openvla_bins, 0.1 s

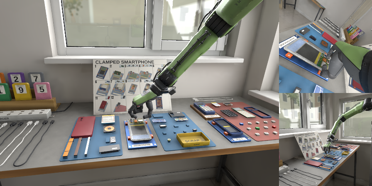R 1 117 727, -11 95 31, -98 -5 -19, 14, tips 18 27 107, 17 68 109, 6 45 63, -10 42 56. Base. Camera 375, 2 -95 -32

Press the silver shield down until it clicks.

128 121 126 128 128 128 33 128 129 127 128 128 128 128 127 130 128 127 129 128 128 128
